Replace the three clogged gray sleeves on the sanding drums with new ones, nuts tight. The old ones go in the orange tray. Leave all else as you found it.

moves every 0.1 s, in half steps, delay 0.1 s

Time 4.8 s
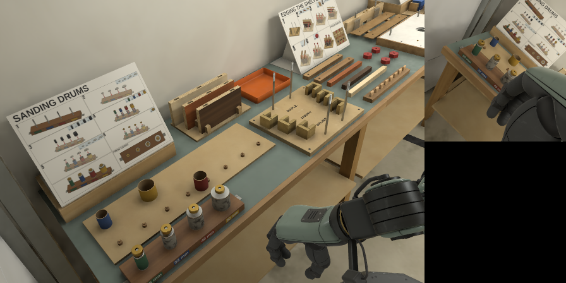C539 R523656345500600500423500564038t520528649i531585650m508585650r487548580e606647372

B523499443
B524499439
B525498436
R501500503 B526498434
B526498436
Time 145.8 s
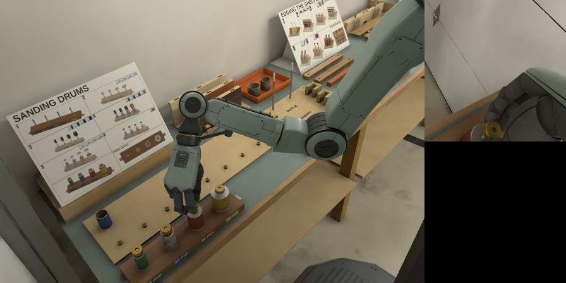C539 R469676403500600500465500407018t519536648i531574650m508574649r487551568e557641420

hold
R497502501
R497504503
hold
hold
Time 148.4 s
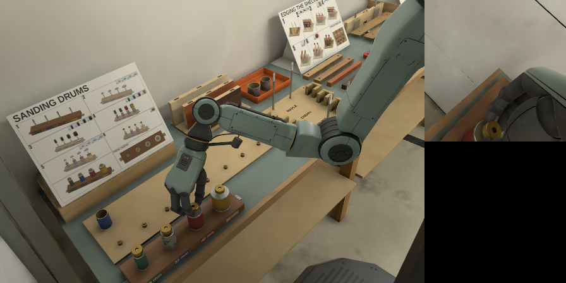C539 R469679403500600500437500423018t519536648i531574650m508574649r487551568e565644419

R502500501500570500500
R500502500499568502500
R500502500499566502500
R502500501502564501500
R500500500502550501500
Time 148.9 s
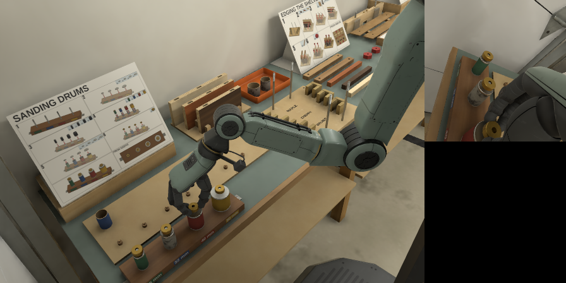C539 R469679403500600499403500476018t519536648i531574650m508574649r487551568e578648415

hold
R500500500500504500500
hold
hold
Rt501509498i499495499m500496499r500501500
R498502499501500498500t500501500i500500501m500499500r500499500
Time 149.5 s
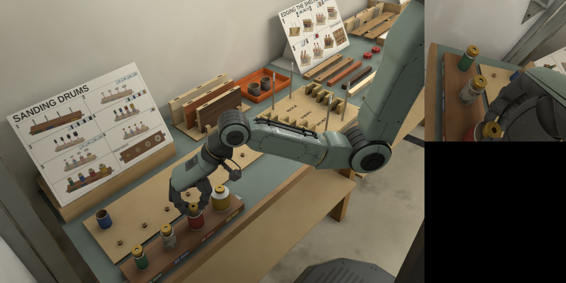C539 R469679403499600500400499492018t519536648i531573650m508574650r487551567e581648414

R487504500502500488500t500499500i500501500m500501500r500499500
R476504496501500477500
R473502485501500484500t500501500i500501500m500502500r500501500
R476500476t500504499i500502500m500502500
R476500478t502506498i500504500m500504500
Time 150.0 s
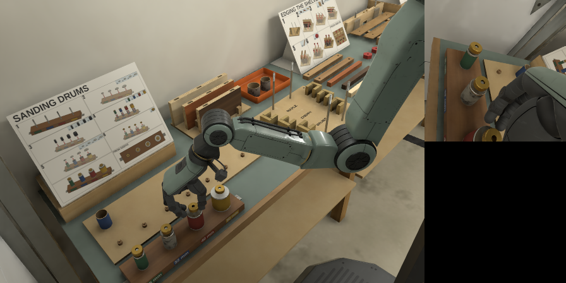C539 R466679401511599501401511492032t517524650i531575650m508575650r487551567e571646413

R469500486t503510498
R464498501t501514497
R466498514t498515497
R478500529t494513497
R495500536t492507499
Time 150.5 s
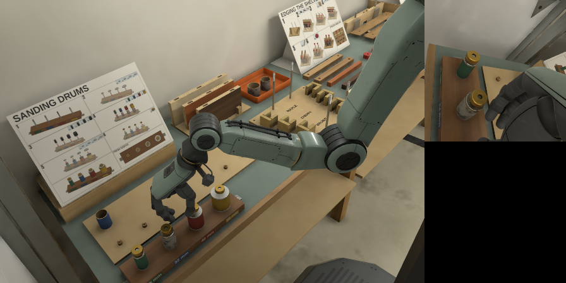C539 R459679399511599501401511493025t525535647i531578650m508579650r487551568e565644412

R510500533t493500500
R522500524t495496501
R529500509500500500500t497493502
R530502497t499491502
R526502483t502491502
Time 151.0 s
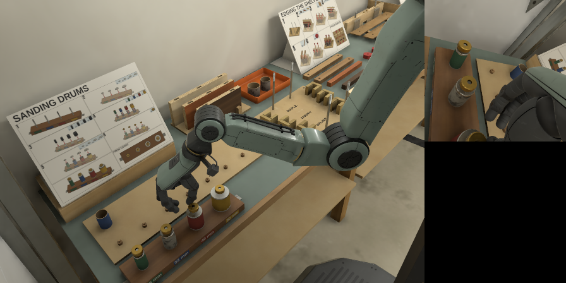C539 R462679406510599501401510493020t515540646i531578650m508579650r487551568e567645414

R521502473t505490502
R509500465t509492502
R493500462t511497501
R478500470t510503500
R467500485t507507500
